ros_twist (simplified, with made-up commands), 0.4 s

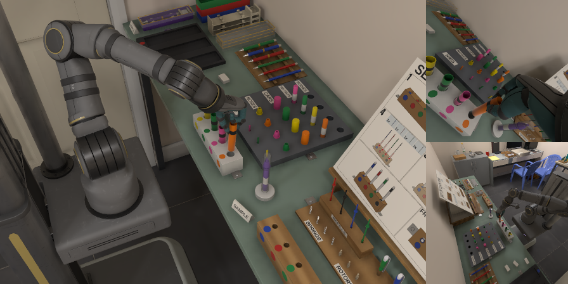R 364 -57 114, 0 0 -100, 100 1 0, 4, tips 13 28 104, 13 54 106, 6 37 56. Base. Camera 57 -767 872, 24 65 -72, 92 -38 -4

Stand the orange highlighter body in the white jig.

twist: {linear: {x: -0.002, y: -0.001, z: -0.005}, angular: {x: 0.00, y: 0.00, z: 0.00}}
gripper: {position: 0.000}
thumb: {thumb_x: 0.000, thumb_y: 0.000, thumb_z: 0.000}
index: {index_x: 0.000, index_y: 0.000, index_z: 0.000}
middle: {middle_x: 0.000, middle_y: 0.000, middle_z: 0.000}
cmd_vel: {linear: {x: 0.000, y: 0.000}, angular: {z: 0.000}}
